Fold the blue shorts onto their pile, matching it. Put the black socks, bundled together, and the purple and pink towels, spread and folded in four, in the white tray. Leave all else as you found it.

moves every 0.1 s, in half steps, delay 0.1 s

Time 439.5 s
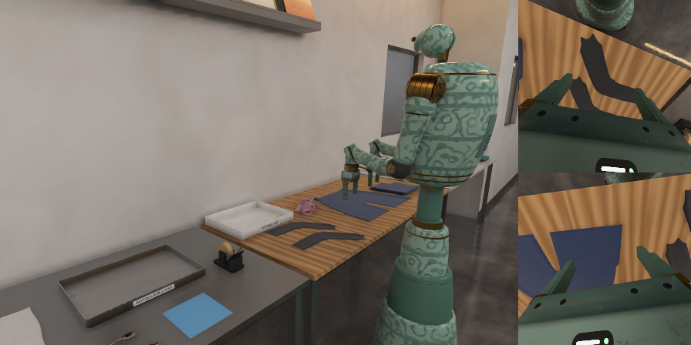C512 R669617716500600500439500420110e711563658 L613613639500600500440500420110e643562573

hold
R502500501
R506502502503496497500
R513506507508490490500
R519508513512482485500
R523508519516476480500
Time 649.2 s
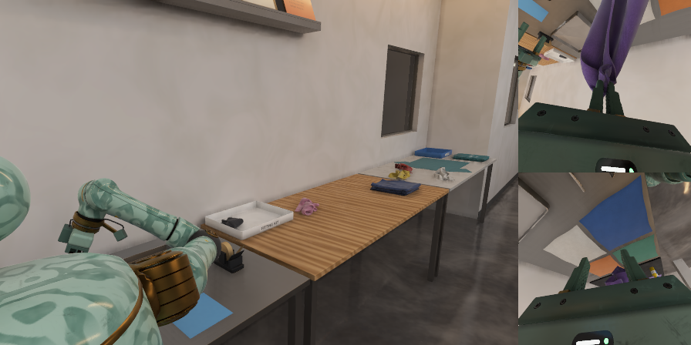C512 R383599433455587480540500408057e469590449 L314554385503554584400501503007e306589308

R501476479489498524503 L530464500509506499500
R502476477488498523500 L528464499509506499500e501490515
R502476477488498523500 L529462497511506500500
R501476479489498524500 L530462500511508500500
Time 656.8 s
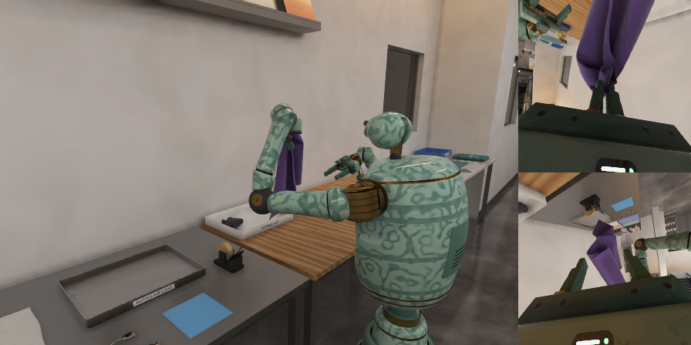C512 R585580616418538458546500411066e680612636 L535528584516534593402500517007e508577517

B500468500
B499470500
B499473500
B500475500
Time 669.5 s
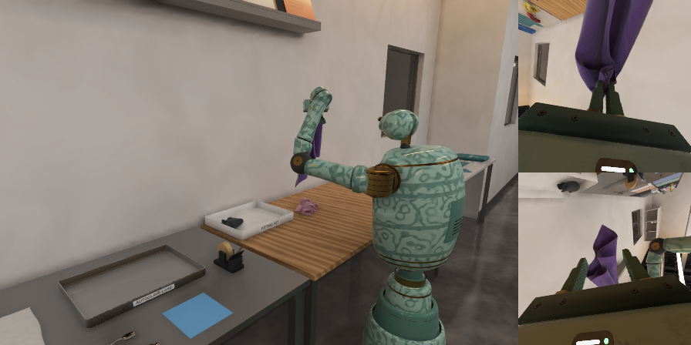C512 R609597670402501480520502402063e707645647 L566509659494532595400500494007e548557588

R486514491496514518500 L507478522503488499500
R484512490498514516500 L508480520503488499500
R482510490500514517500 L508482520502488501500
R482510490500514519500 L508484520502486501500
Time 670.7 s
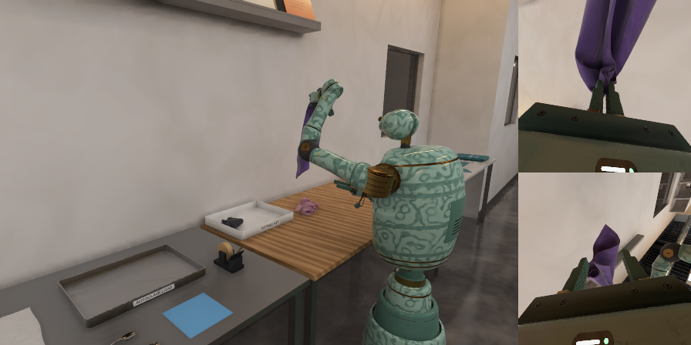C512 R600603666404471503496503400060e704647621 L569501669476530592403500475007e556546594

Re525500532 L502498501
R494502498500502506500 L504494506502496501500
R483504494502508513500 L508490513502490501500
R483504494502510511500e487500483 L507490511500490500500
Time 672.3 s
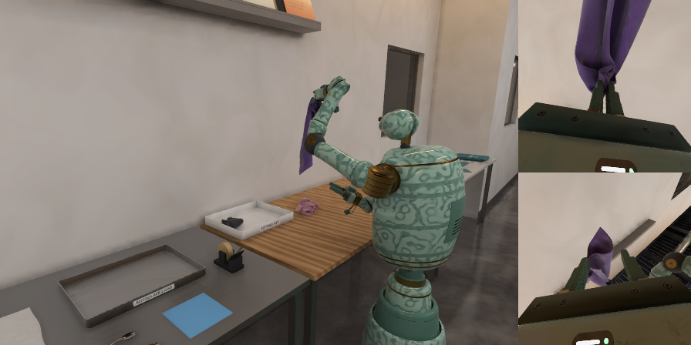C512 R592605664413453515481503402057e702647623 L572497675464530588407500462007e563540599

Re497502509
Re515502535
R500500500e517500536
Re512500532 L501498498
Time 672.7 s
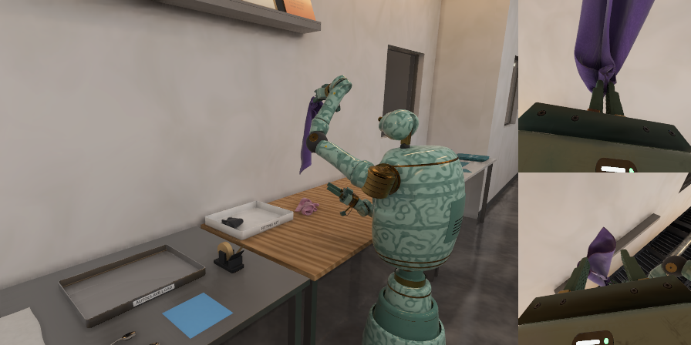C512 R591605664415450517479503402057e703647627 L573497676463530588408500461007e564539599

R499500497499502502500e505500521 L503498499502498501500
R489500496501508509500e476502479 L506496506502494501500
R477500494502510513500e449500446 L512494515500490500500
R480500495500508511500e458498456 L514492515500488500500
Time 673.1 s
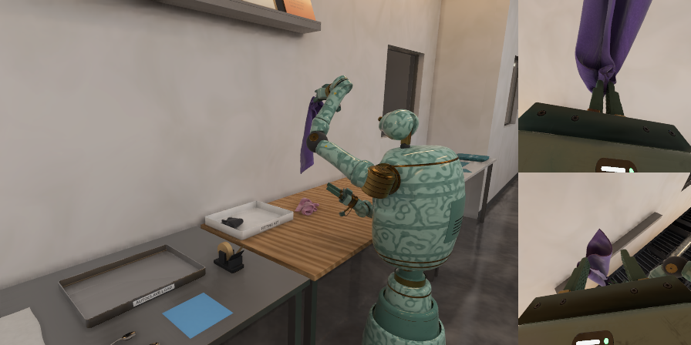C512 R589605663418446520475502403057e698647624 L574496678460529587409500458007e566538600

Re483498483 L514494515502488501500
L511496510502492501500
hold
hold
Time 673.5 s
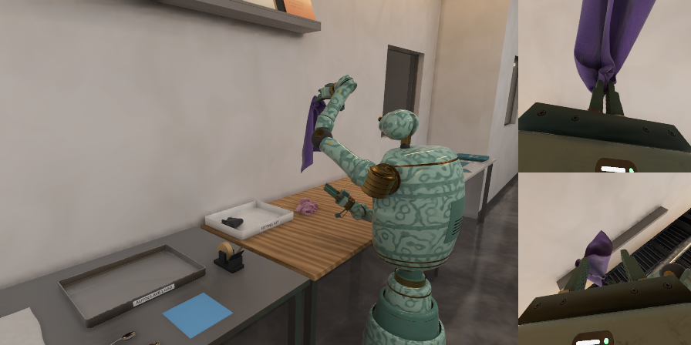C512 R587606663420443522473501404057e696647622 L576495681454529584412500452007e570536602

hold
hold
hold
hold
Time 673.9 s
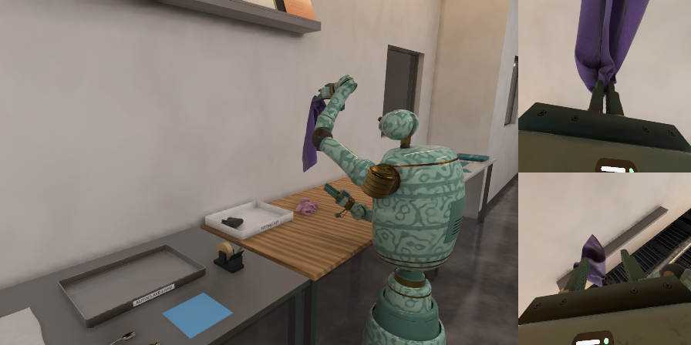C512 R587606663420444522473502404057e696647622 L576495680454529584412500452007e570536602

hold
hold
hold
hold
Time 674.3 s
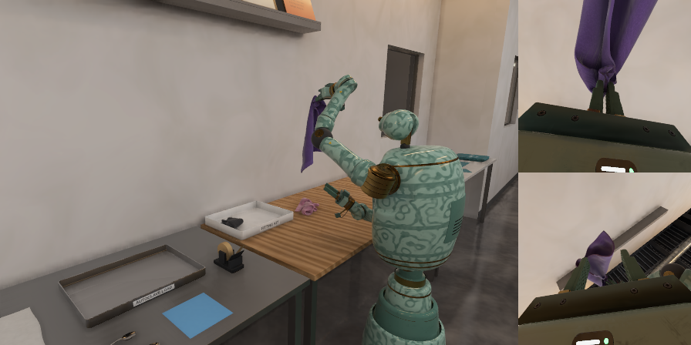C512 R587606663420444522473502404057e696647622 L576495680454529584412500452007e570536602

hold
hold
hold
hold
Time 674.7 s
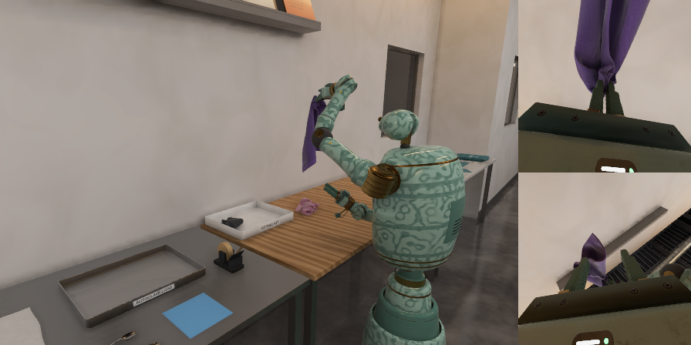C512 R587606663420444522473502404057e696647622 L576495680454529584412500452007e570536602

hold
hold
hold
hold
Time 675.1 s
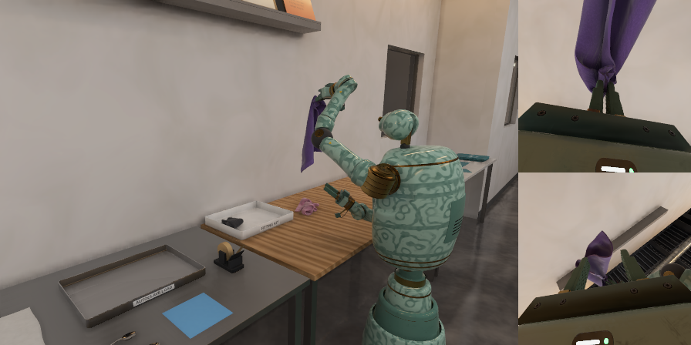C512 R587606663420444522473502404057e696647622 L576495680454529584412500452007e570536602

hold
hold
hold
hold
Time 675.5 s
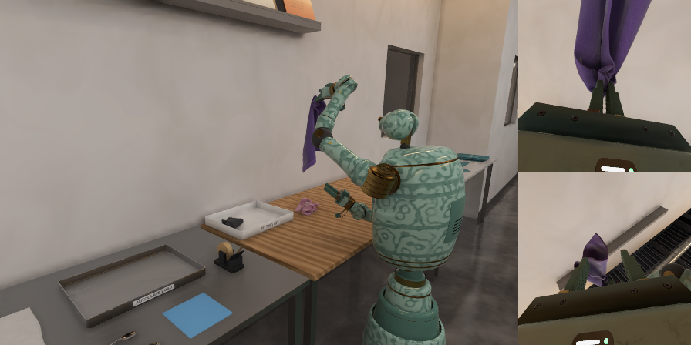C512 R587606663420444522473502404057e696647622 L576495680454529584412500452007e570536602

hold
hold
hold
hold
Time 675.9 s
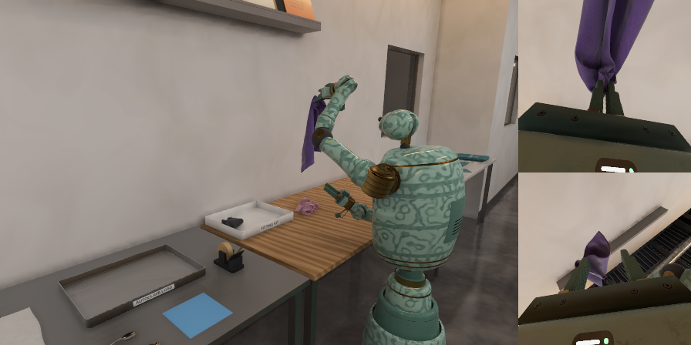C512 R587606663420444522473502404057e696647622 L576495680454529584412500452007e570536602

hold
hold
hold
hold
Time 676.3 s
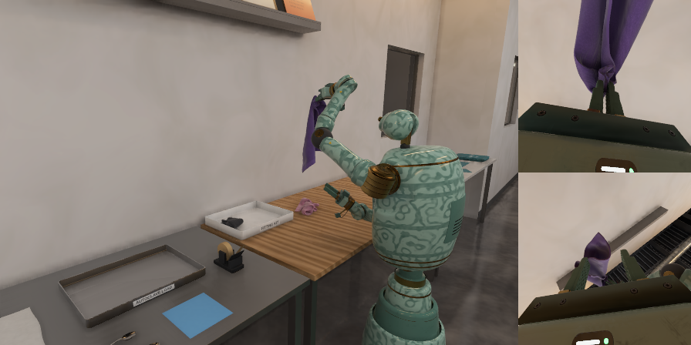C512 R587606663420444522473502404057e696647622 L576495680454529584412500452007e570536602

hold
hold
hold
hold
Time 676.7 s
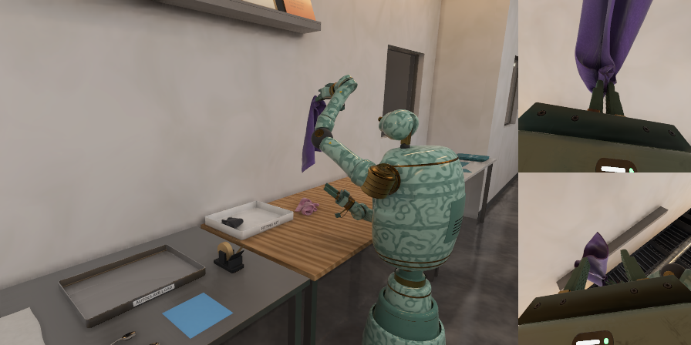C512 R587606663420444522473502404057e696647622 L576495680454529584412500452007e570536602

hold
hold
hold
hold
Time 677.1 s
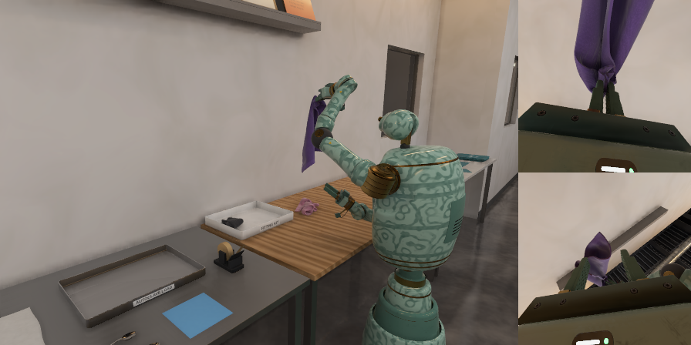C512 R587606663420444522473502404057e696647622 L576495680454529584412500452007e570536602

hold
hold
hold
hold
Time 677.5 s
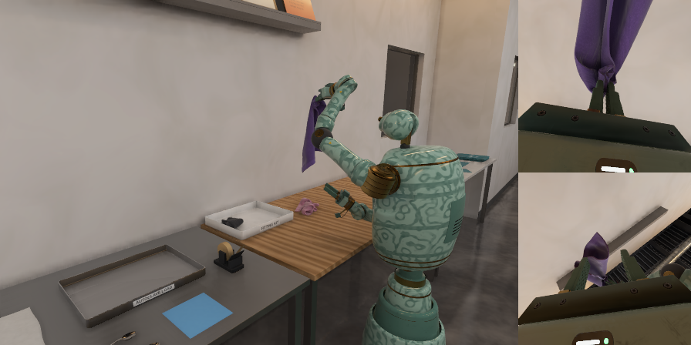C512 R587606663420444522473502404057e696647622 L576495680454529584412500452007e570536602

hold
hold
hold
hold
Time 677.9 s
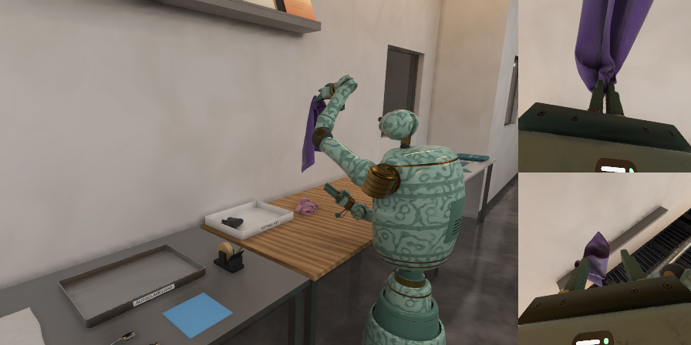C512 R587606663420444522473502404057e696647622 L576495680454529584412500452007e570536602

hold
hold
hold
hold
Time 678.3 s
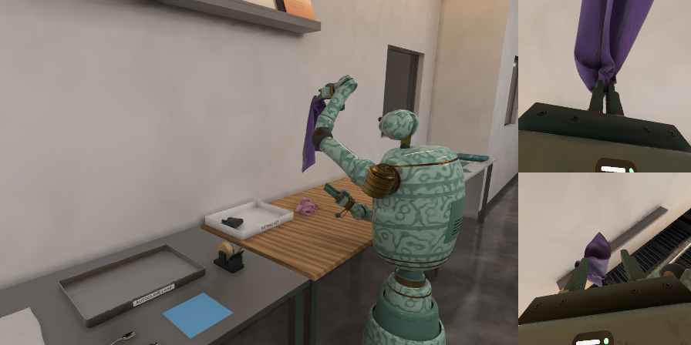C512 R587606663420444522473502404057e696647622 L576495680454529584412500452007e570536602

hold
hold
hold
hold
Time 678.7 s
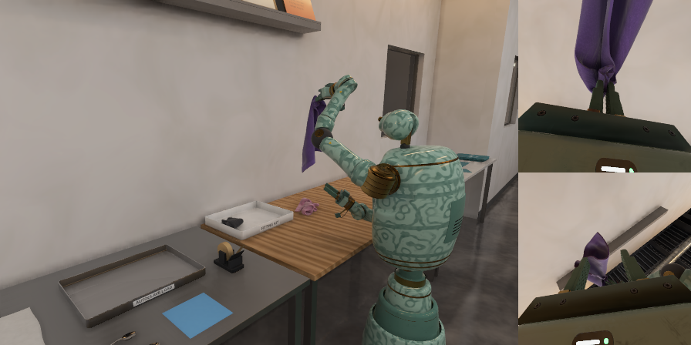C512 R587606663420444522473502404057e696647622 L576495680454529584412500452007e570536602

hold
hold
hold
hold
hold
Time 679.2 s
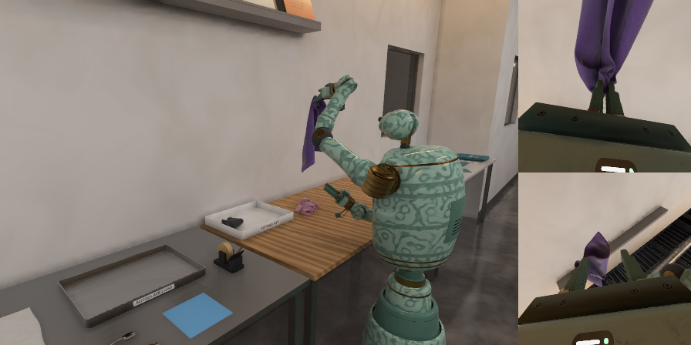C512 R587606663420444522473502404057e696647622 L576495680454529584412500452007e570536602

hold
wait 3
R498498499 L499500502500496500500
R495496502 L499500504500492500500
R494494506496498501500 L500500506500488500500
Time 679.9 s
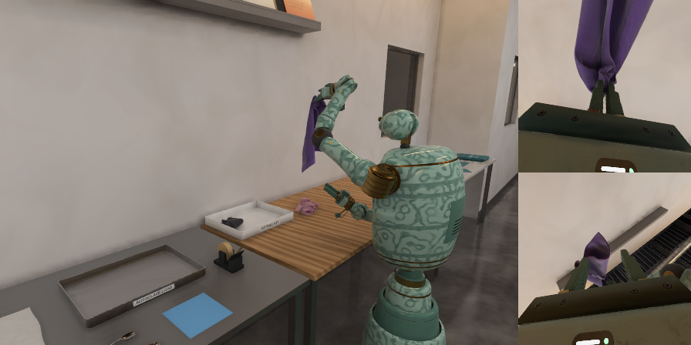C512 R587605663420444522473502404057e695647622 L576495681453529583413500451007e571535602

R494492506494498500500 L499500508500484500500
R492490506496498499500 L498500506500482500500
R491490507496498499500 L498500506500482500500
R491492507494498500500 L497502508500484500500
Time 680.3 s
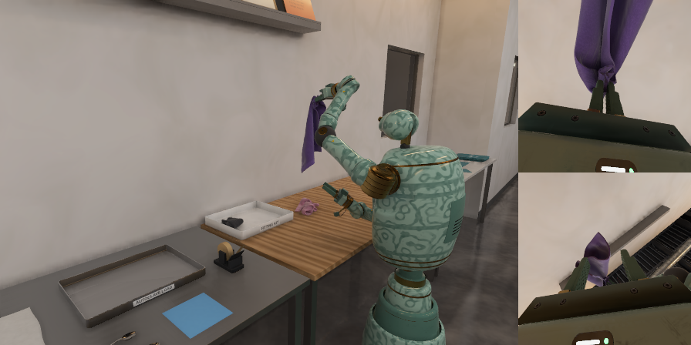C512 R585604665420445522474498403057e694647624 L575496682444530577419500441007e575533604

R491494507494498500500 L499502508500484500500
R491492507496498501500 L500500506502482501500
R491492507496498499500e490498505 L500500506502482501500
R491492507494496498500e490498503 L500500506500484500500
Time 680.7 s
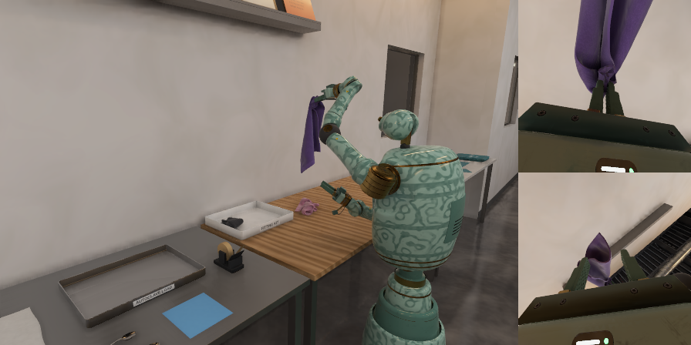C512 R582602667419446523476494403057e691647626 L575496684434529569427500431007e581531606

R492492506494496500500e490500505 L500500506500484500500
R492492506494498500500 L498502506500482500500
R491492507494498498500 L500500506500482500500
R491492507496498499500 L500500506500484500500
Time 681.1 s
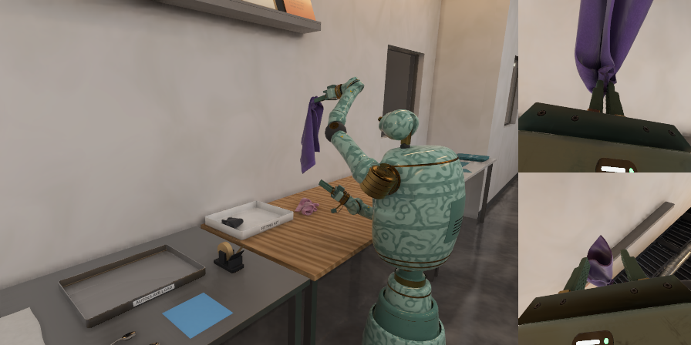C512 R580601668418447524478490403057e689647628 L574497686426530560437500422007e589529608

R491492507496498501500 L500500506501484503500
R491492507494498500500e489498502 L500502506501484503500
R492492506494498500500e489498502 L502502507500484500500
R492492506496498501500e491500507 L506504508497488501500e547474493
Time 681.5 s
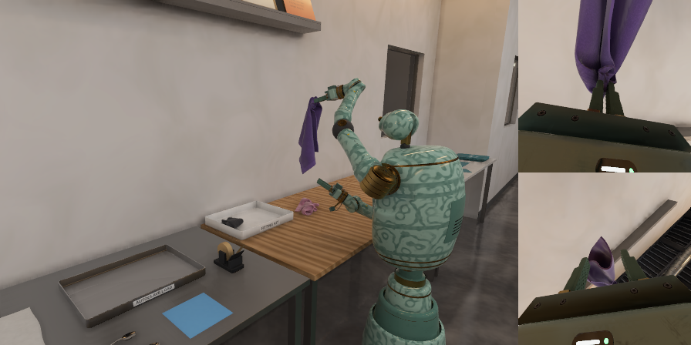C512 R578599670418449525479486403057e687647629 L574497688419530551447500415007e598527609

R491494507496498499500e492500510 L502500505499490502500e538464482
R494494506496498499500 L496498499503492499500e528468480
R495496502 L495498496503494499500e521476484
R498498499498500499500 L497498497e512486491
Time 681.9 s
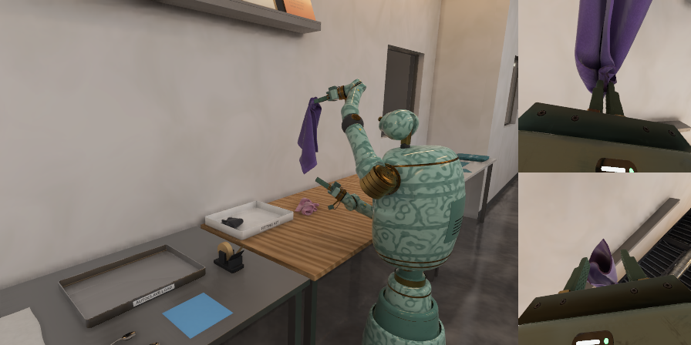C512 R576598672417449525481483403057e685647631 L574498689415529545453500412007e604520605

R500498500 Le503496497
hold
hold
L501498498
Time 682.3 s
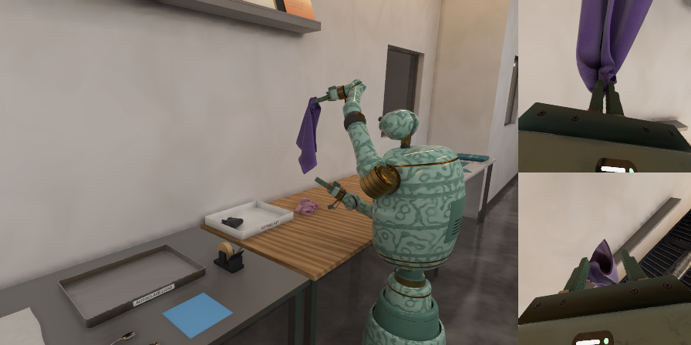C512 R576598672417450526481482403057e685647631 L574498689415529544454500411007e605520605

hold
hold
hold
hold
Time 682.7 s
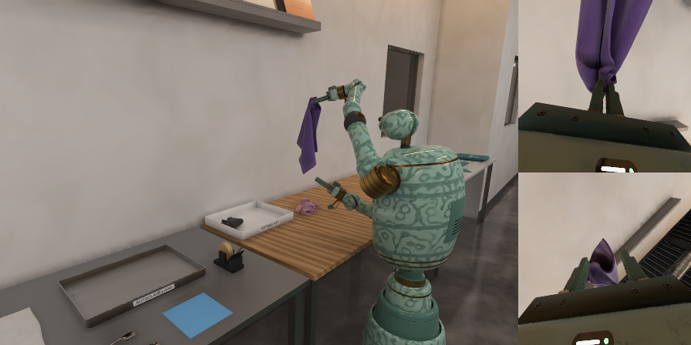C512 R576598672417450526481483403057e685647631 L574498689415529544453500411007e605520605

hold
hold
hold
hold
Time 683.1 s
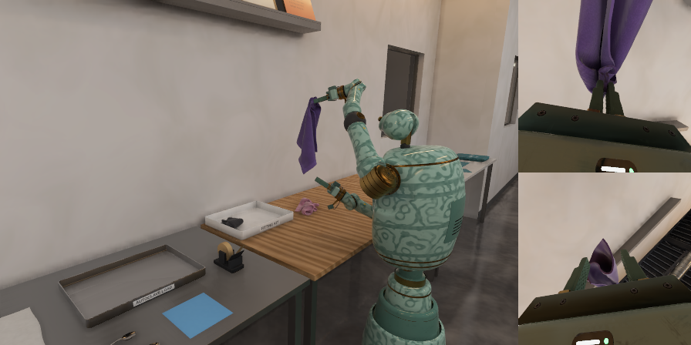C512 R576598672417450526481483403057e685647631 L574498689415529544453500411007e605520605

hold
hold
hold
hold
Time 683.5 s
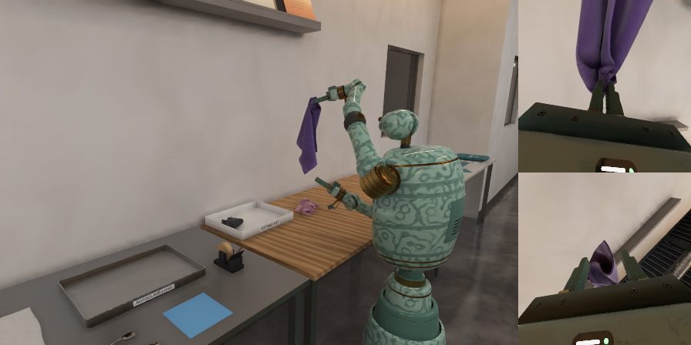C512 R576598672417450526481483403057e685647631 L574498689415529544453500411007e605520605

hold
hold
hold
hold
